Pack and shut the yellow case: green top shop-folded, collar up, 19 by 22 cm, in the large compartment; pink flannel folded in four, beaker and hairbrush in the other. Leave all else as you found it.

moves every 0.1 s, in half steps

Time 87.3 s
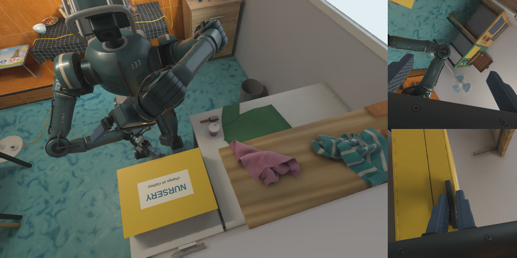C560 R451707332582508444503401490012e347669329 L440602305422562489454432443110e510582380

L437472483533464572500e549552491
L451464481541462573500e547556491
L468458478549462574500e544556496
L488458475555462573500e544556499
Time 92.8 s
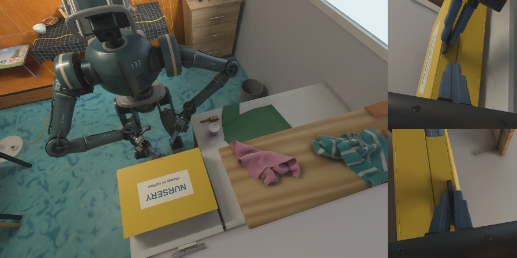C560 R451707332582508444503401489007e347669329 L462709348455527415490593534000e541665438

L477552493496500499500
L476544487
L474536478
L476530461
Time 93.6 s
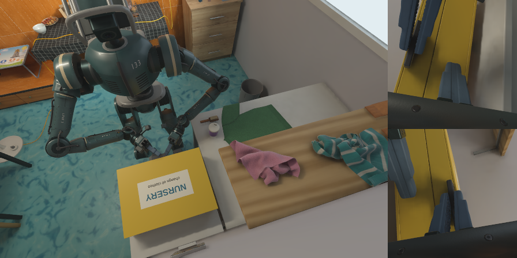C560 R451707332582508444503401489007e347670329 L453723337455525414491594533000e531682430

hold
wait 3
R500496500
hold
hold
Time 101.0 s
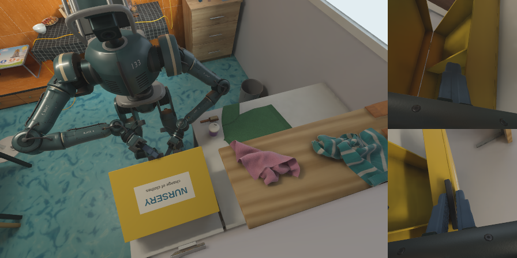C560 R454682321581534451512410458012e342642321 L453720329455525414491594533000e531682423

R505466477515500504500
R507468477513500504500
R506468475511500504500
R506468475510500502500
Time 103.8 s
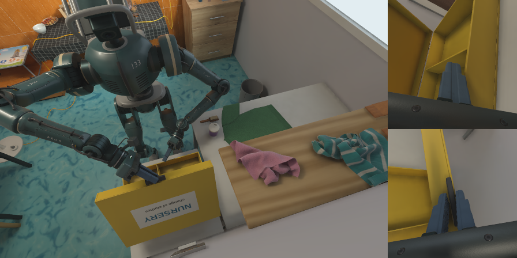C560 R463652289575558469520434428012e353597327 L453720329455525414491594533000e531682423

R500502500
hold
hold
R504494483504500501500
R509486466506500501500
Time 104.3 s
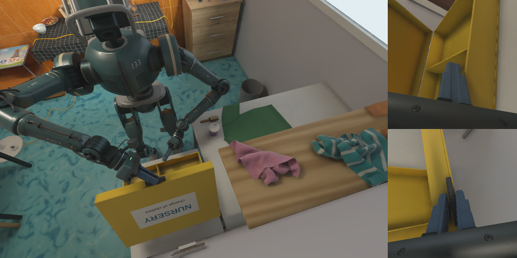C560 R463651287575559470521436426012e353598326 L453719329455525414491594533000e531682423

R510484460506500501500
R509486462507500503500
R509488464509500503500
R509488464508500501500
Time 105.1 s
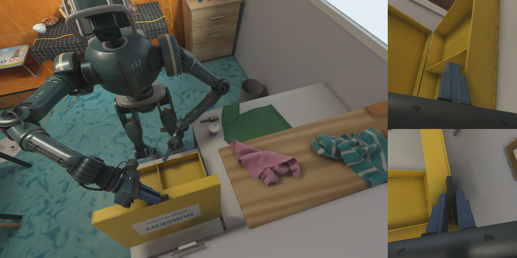C560 R468646272573564477523445420013e361611321 L453720329455525414491594533000e531682423

R507496469504502501500
R507496467504502501500
R507498467504500501500
R507498467504502501500e537506503
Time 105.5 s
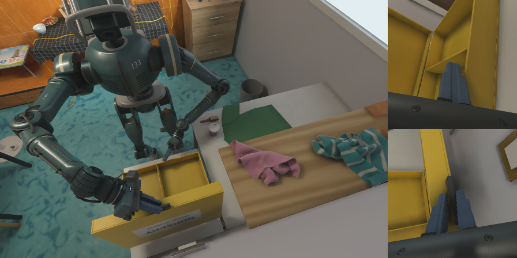C560 R470645265573565480524448418014e368615320 L453720329455525414491594533000e531682423

R505498467502502502500
R507500465502502502500
R507500465502502502500
R505502467502502502500
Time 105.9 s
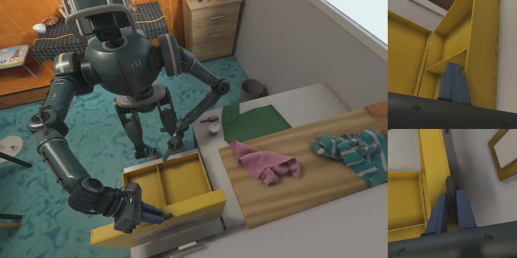C560 R472644258572567482524452416014e379617322 L453720329455525414491594533000e531682423

hold
R499502490
hold
hold
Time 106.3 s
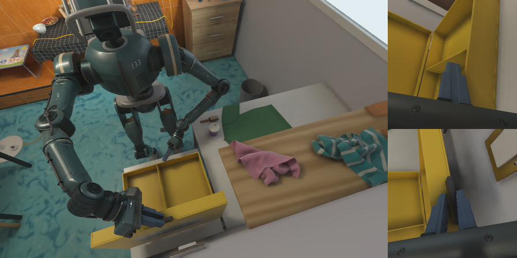C560 R472644257572567483524452415014e384618323 L453720329455525414491594533000e531682423

R497502494498502500503
hold
R497502496498502500505
hold
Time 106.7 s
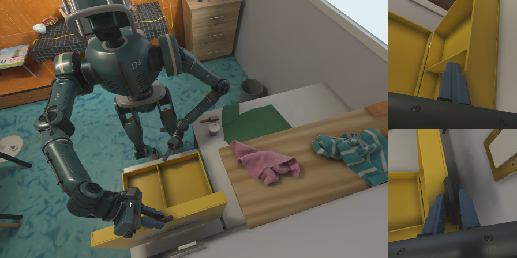C560 R472644257572566482523452416020e383618323 L453719329455525414491594533000e531682423

R497506496498500502504
hold
R498506498500500502504
hold
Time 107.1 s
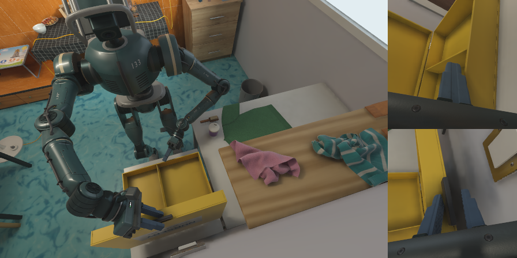C560 R472644257573566482523452416028e384618323 L453720329455525414491594533000e531682423

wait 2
R496506499
R496502501
R496500501
R496498501
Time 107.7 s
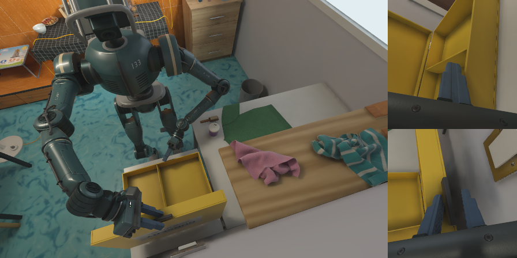C560 R472643257572567482524452416028e383618323 L453720329455525414491594533000e531682423

R496496501
R498494500
hold
hold
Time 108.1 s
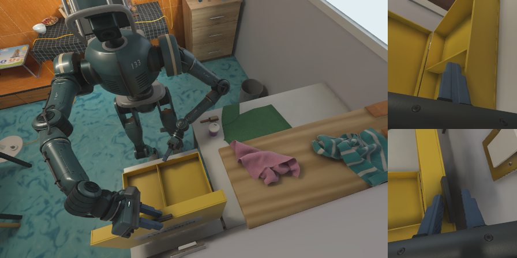C560 R471643257572567482524452416028e383617323 L453720329455525414491594533000e531682423

hold
hold
R501498504
R499498506
R497500507
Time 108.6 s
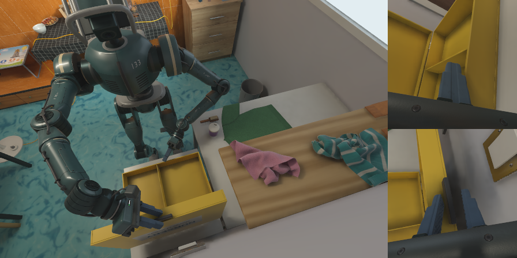C560 R471642258572567482524452416028e381617322 L453720329455525414491594533000e531682423

R499500506
R499500506
R499500504
R498500502
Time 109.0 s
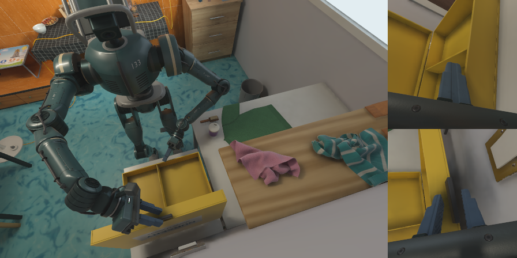C560 R471642259572567482524452416028e379616322 L453720329455525414491594533000e531682423

hold
hold
R494480501 L506488515500500500510
R488462502500500500503 L512478529
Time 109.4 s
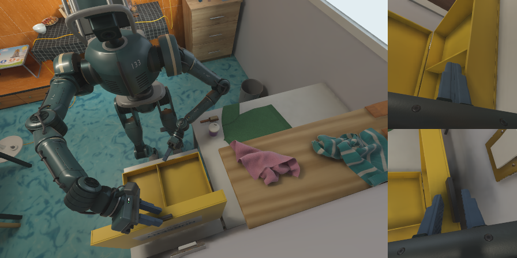C560 R470641259572567482524452416028e379615322 L453719330455525414491594533003e532681424

R482462505 L515474530
R479476507 L516474524502500500504
R471490508501500506500e470478500 L521476517510496499500
R468500515504502512503 L524476513518492497504
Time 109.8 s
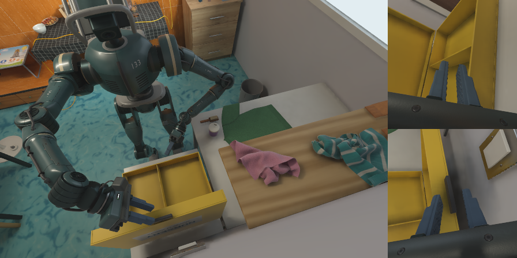C560 R465635260571568482525452416031e373611322 L457713335456529415491593536014e537674427

R463506522504500514500 L526476510524490496500
R457514527504500516500 L526478510524488496504
R452516531504500516500 L526478510524488496500
R449518538504500516504 L528478510524490496504
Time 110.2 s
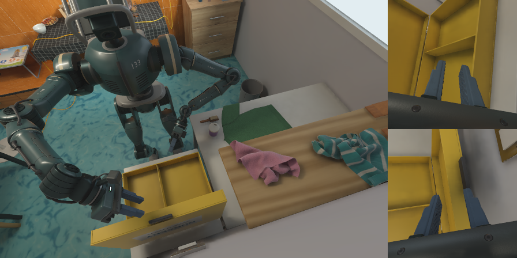C560 R456638266562576484529458414034e364607322 L463708338464545418490585551022e543663424

R447518538504500514500e447478508 L527478508524490496500
R447522538506500513500 L523478507526488496504
R447522538506502515500 L521480507526490496500
R447524536504502516500 L519482507524490496500
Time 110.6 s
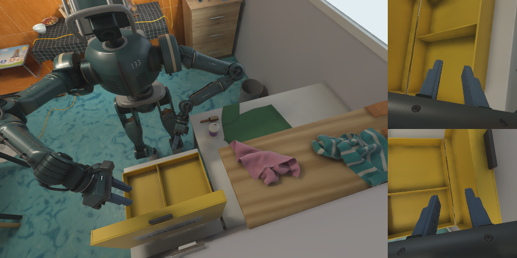C560 R444642275553583486533464413038e353603324 L469703339472560426488575565030e546655422

R448526534504500516500 L517482506526488498500
R450526534507500517503 L515482504528488498500
R450530532507500517500e473488512 L515482504528488496500
R450532532505500518500 L515482504528488496504e498480462
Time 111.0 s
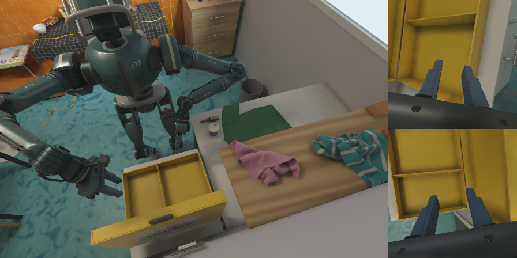C560 R433648282543590489536472411041e345601327 L472699341480575437483561578030e546651416

R450536532505500518500 L514482502528488496500
R450540532505500518500 L514482502528486496500
R450544532507500517500 L514484502528488496500
R448544532507500517500 L514484500528488496500
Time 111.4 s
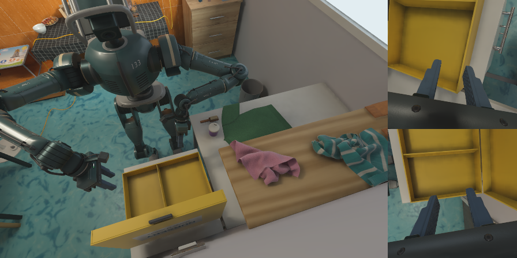C560 R421657289530595492539480410041e338601328 L476695341487587453477544587034e546648408

R448548532505500518500 L512484500528488496500
R446552532505502518500 L510484501528488496504
R448552534505502518500e479502507 L510484499528488496500
R448554532505500518500e481502507 L510484499527488494503
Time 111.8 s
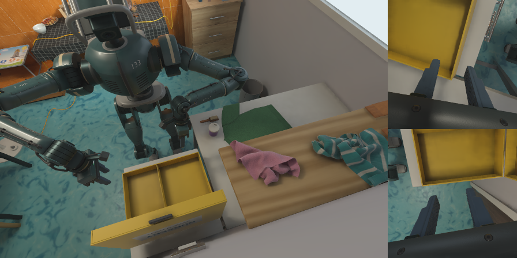C560 R410668296517598495540488409041e333602330 L478691341494596472470525592038e543645399

R446558532507500517500e481508505 L510484499527488494500
R444562533507500517500e482510505 L508486497528486496500
R444562533505500518500e482516503 L508486497528486496500
R450558532504502516500e477536497 L506486497526488496500
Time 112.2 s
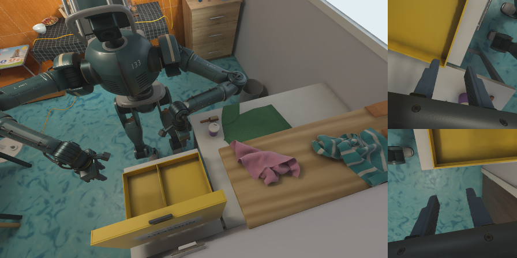C560 R397682303504600499541497409041e328605331 L480687341499600493461506592039e540643390

R470538519503500510500 L502492498516494498500
R489512506 L500498498
hold
R502498500 L500500500500500500500
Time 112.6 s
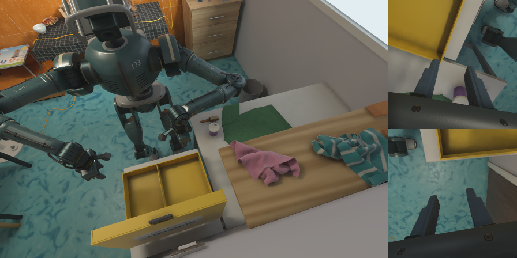C560 R393686306500600500541500409041e326608331 L480686340500600500459500591039e538642387

hold
hold
hold
B497502500
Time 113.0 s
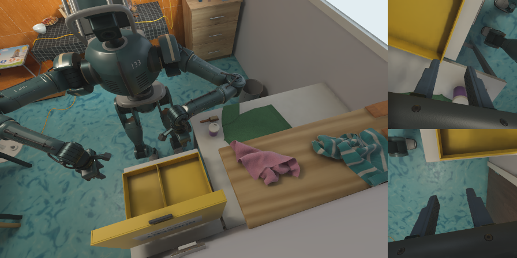C560 R394686306500600500541500409041e326608331 L480686340500600500459500591039e538642387

B490507500
B480514500
L503500504 B471520500
B463526500
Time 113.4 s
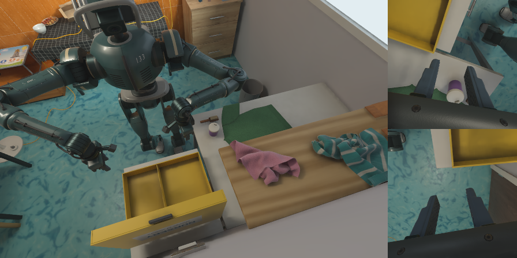C560 R398687317500600500541500409041e330608340 L484686352500600500459500591039e541642396

B457530500
B454532501
B453532501
B455531500
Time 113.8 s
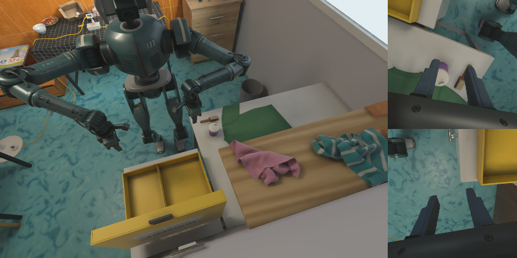C560 R406686341500600500542500409041e338608362 L493686376500600500459500591039e550642419

B459529500
B465525500
B472519500
B482512500
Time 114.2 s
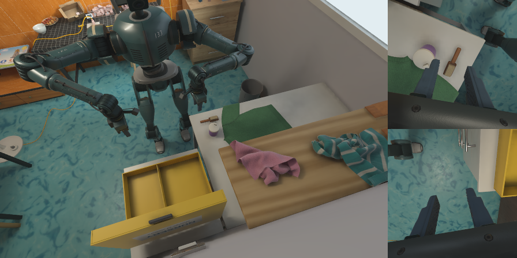C560 R412686358500600500542500409041e344608381 L499686393500600500459500591039e556642438

B492505500
B499502500
B501503500
B501505500
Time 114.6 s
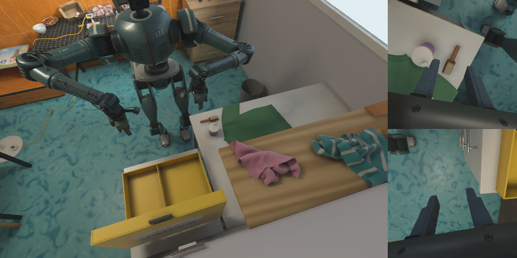C560 R413687358500600500542500409041e346608383 L500686393500600500459500591039e558642440

B500508500
B499511500
B499514500
B500516501
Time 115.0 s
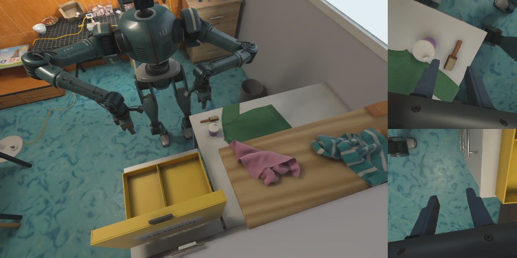C560 R418686360500600500542500409041e350608385 L505686395500600500459500591039e562642441

B500518501
B500520500
B500522500
B500524500
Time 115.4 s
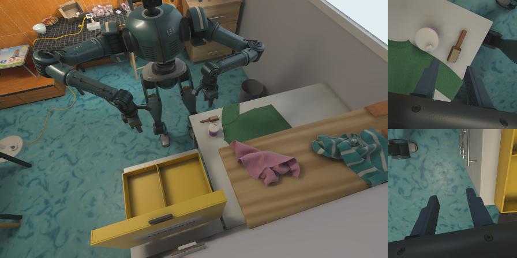C560 R427686362500600500542500409041e359608387 L514686397500600500459500591039e570642444

B500526500
B500528500
B500530500
B500531500
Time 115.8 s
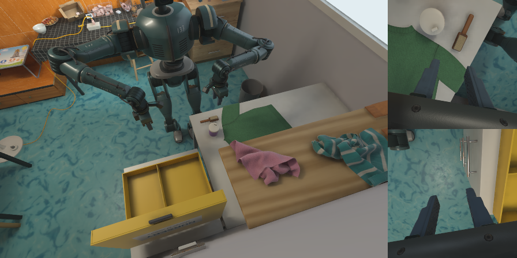C560 R440686366500600500542500409041e371608390 L526686401500600500459500591039e582642447

B500532501
B500534501
B500536500
B500536500
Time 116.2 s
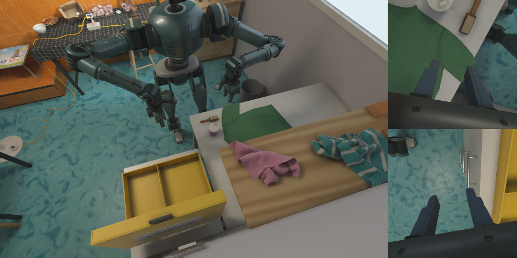C560 R455686370500600500542500409041e385608394 L541686405500600500458500591039e597642451

B500537500
B500538500
B500539500
B500539501
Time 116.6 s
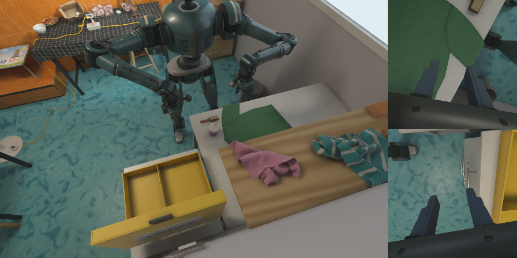C560 R471686375500600500542500409041e402608398 L557686410500600500458500591039e613642456

B500539501
B500539500
B500539500
B500539500
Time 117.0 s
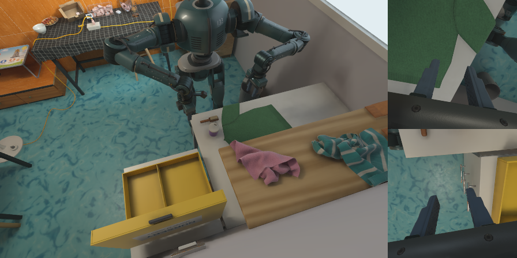C560 R488686379500600500542500409041e419608403 L574686414500600500458500591039e630642461

B500538500
B500538500
B500537501
B500536501
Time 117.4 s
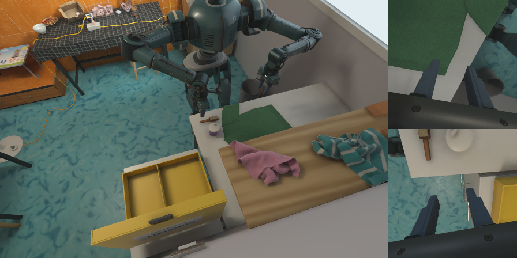C560 R504686384500600500542500409041e435608408 L591686419500600500458500591039e646642466

B500535500
B500534500
B500533500
B500531500
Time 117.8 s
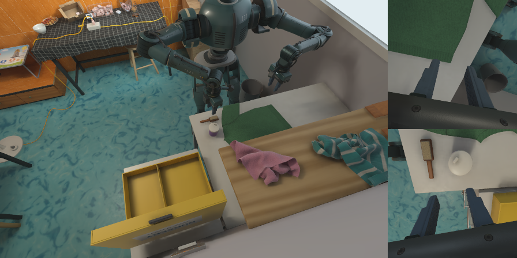C560 R519686388500600500542500409041e450608412 L605686423500600500458500591039e661642470

B500530500
B500528501
B500526501
B500524500
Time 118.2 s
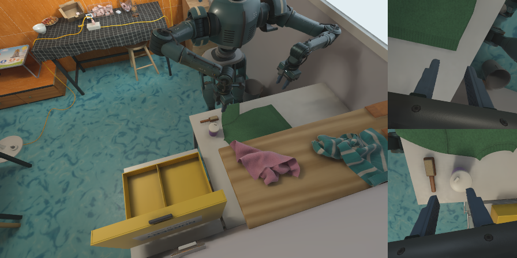C560 R531686391500600500542500409041e462608415 L617686427500600500458500591039e673642473

B500522500
B500520500
B500518500
B500516500
